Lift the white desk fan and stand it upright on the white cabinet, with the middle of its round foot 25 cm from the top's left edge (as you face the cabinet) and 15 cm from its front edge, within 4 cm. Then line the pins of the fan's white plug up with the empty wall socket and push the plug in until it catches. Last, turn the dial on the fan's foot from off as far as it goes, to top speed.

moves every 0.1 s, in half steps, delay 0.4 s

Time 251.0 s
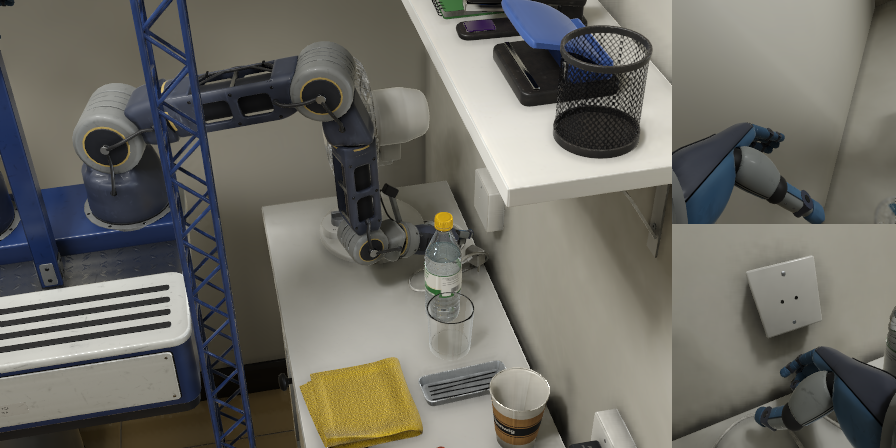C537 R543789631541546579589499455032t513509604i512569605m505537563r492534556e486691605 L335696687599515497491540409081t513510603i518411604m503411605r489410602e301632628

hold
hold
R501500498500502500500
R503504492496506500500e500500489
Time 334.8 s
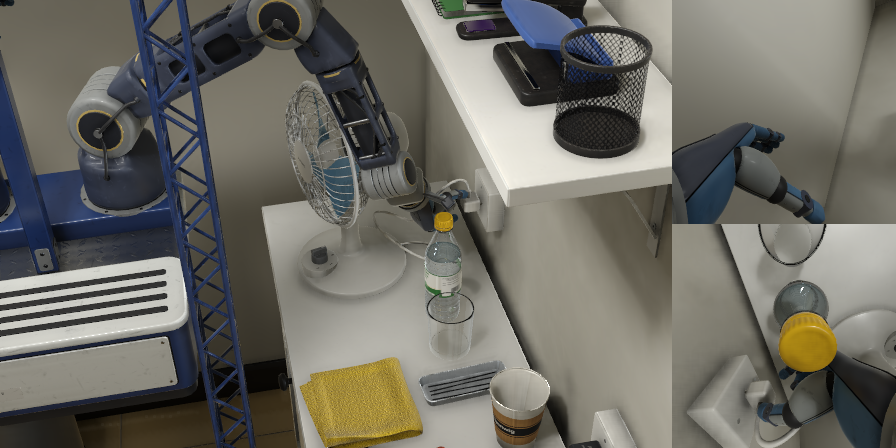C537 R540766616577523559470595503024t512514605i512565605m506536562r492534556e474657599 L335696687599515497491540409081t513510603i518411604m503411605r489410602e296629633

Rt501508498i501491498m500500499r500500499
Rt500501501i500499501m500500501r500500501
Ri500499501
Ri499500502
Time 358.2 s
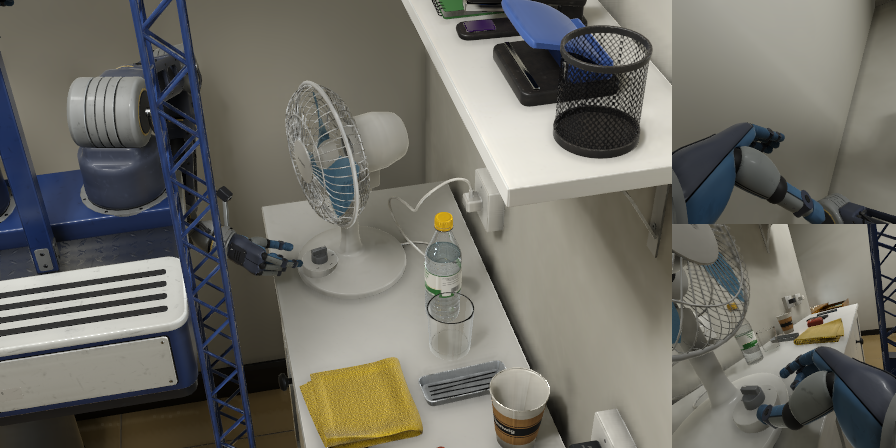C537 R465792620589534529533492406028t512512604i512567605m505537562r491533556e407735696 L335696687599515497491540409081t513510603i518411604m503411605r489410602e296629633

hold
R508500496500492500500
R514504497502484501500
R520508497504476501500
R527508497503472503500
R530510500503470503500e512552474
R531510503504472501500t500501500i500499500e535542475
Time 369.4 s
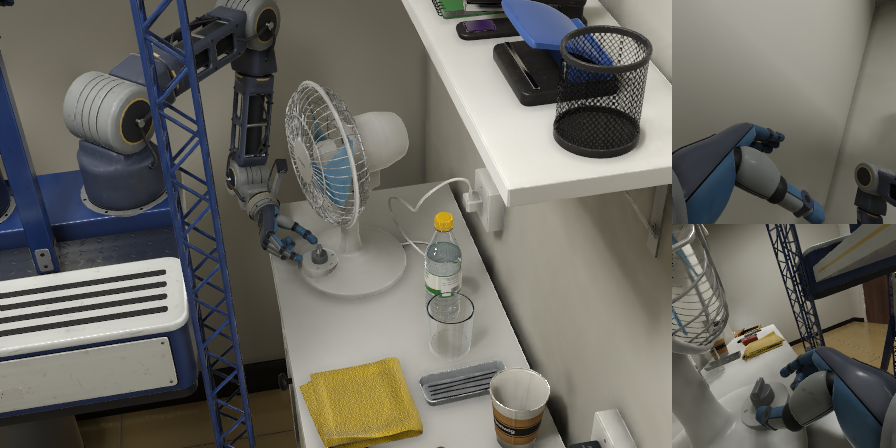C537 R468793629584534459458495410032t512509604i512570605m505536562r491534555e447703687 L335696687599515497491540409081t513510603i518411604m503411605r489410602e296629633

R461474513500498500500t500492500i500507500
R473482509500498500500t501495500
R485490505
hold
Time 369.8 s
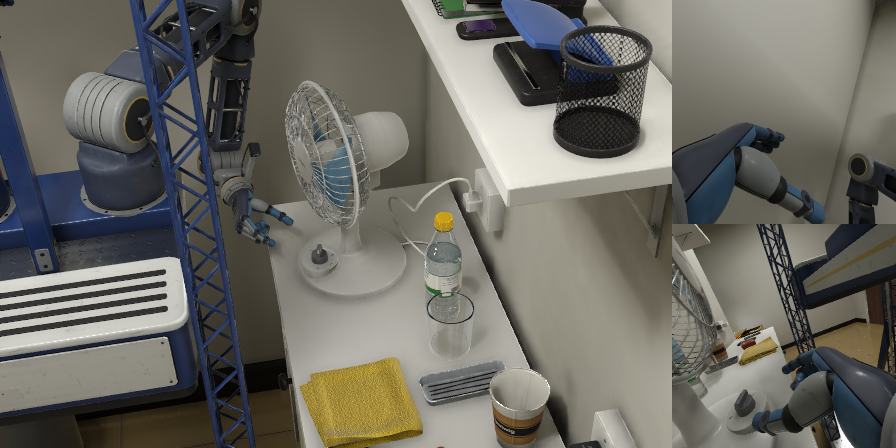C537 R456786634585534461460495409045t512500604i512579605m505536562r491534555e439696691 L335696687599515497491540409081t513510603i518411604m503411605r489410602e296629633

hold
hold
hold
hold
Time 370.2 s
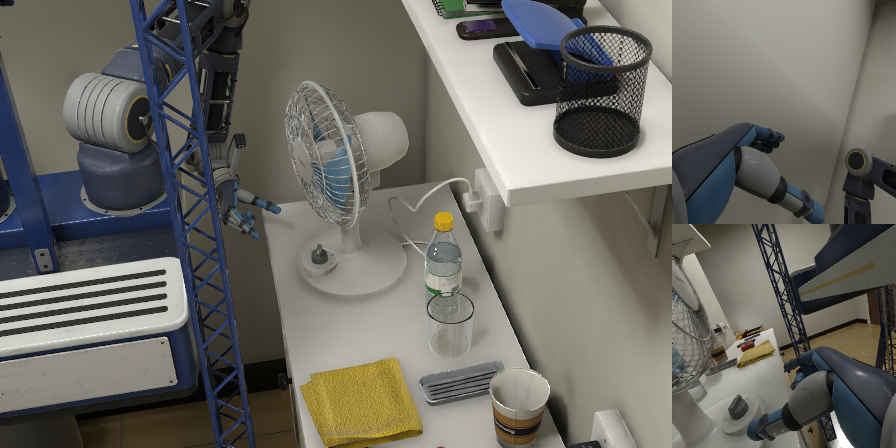C537 R452784635586534461461495408052t513496604i512583605m505536562r491534555e437694692 L335696687599515497491540409081t513510603i518411604m503411605r489410602e296629633

hold
hold
hold
hold
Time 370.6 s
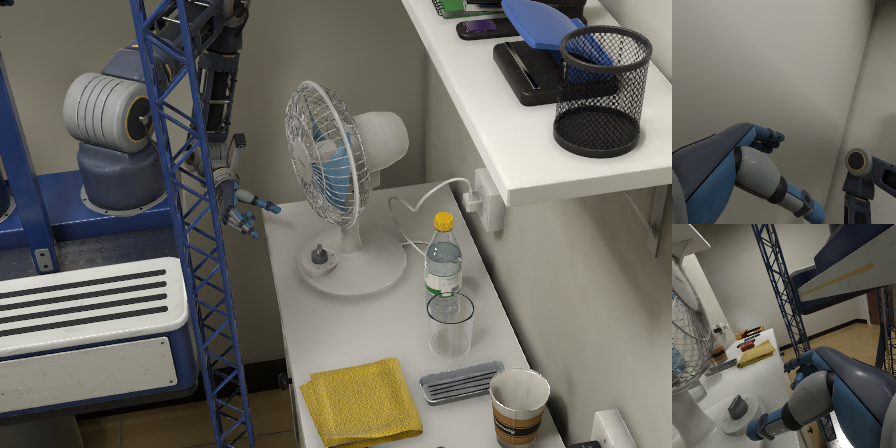C537 R452784635586534461461495408052t513496604i512583605m505536562r491534555e437694692 L335696687599515497491540409081t513510603i518411604m503411605r489410602e296629633

hold
hold
hold
hold
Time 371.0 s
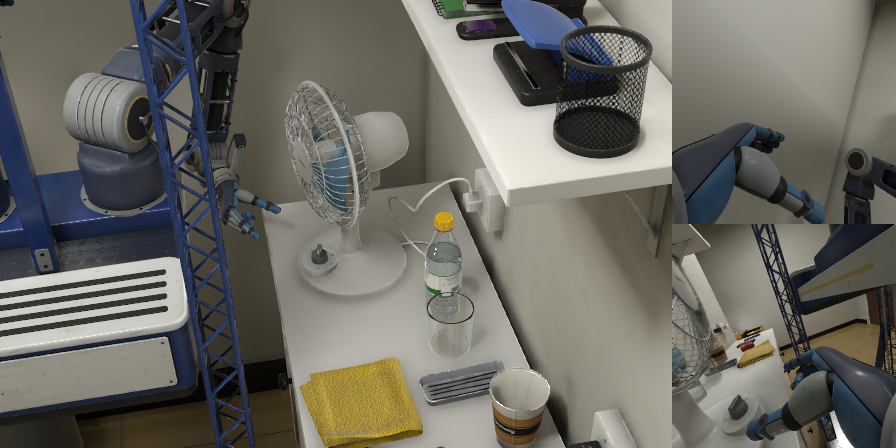C537 R452784635586534461461495408052t513496604i512583605m505536562r491534555e437694692 L335696687599515497491540409081t513510603i518411604m503411605r489410602e296629633

hold
hold
hold
hold
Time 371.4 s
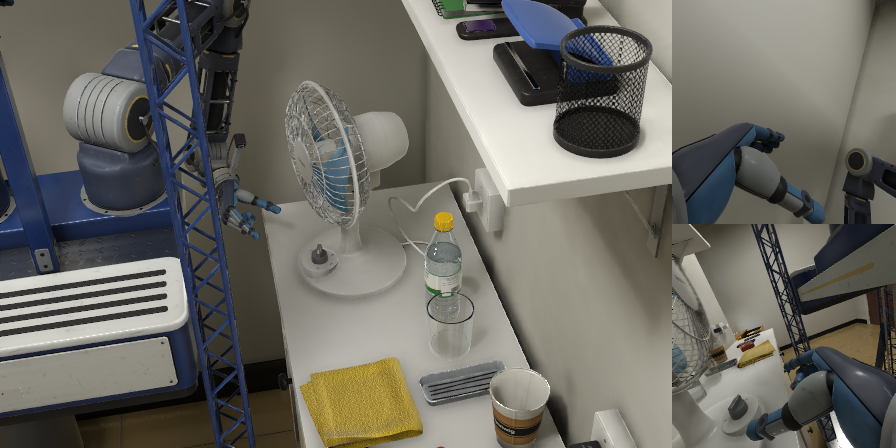C537 R452784635586534461461495408052t513496604i512583605m505536562r491534555e437694692 L335696687599515497491540409081t513510603i518411604m503411605r489410602e296629633

hold
hold
hold
hold
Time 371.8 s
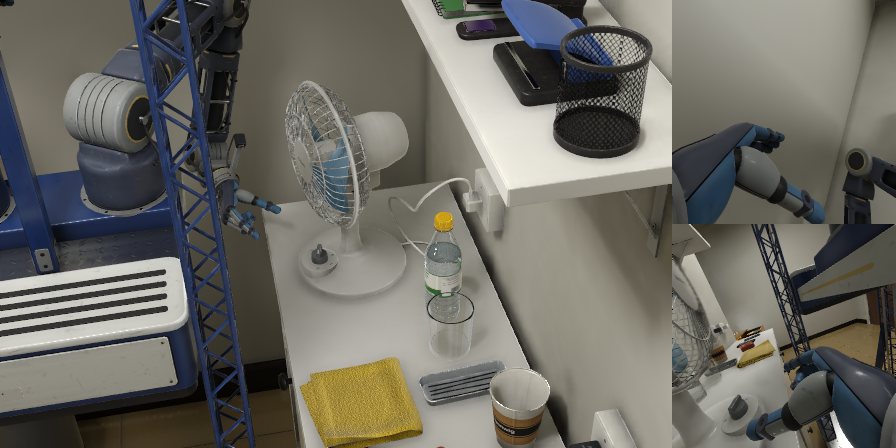C537 R452784635586534461461495408052t513496604i512583605m505536562r491534555e437694692 L335696687599515497491540409081t513510603i518411604m503411605r489410602e296629633

hold
hold
hold
hold
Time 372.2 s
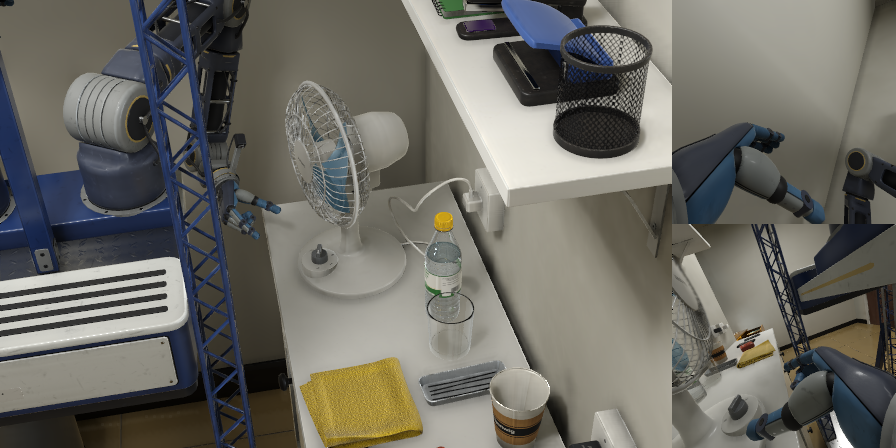C537 R452784635586534461461495408052t513496604i512583605m505536562r491534555e437694692 L335696687599515497491540409081t513510603i518411604m503411605r489410602e296629633

hold
hold
hold
hold
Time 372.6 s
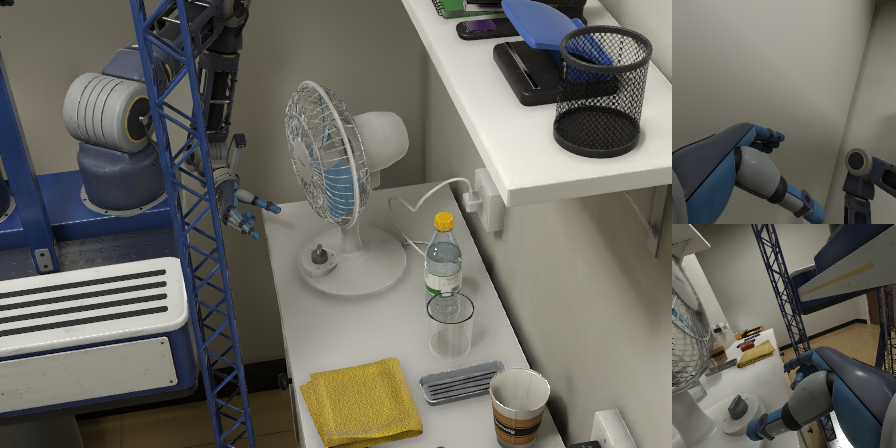C537 R452784635586534461461495408052t513496604i512583605m505536562r491534555e437694692 L335696687599515497491540409081t513510603i518411604m503411605r489410602e296629633

done
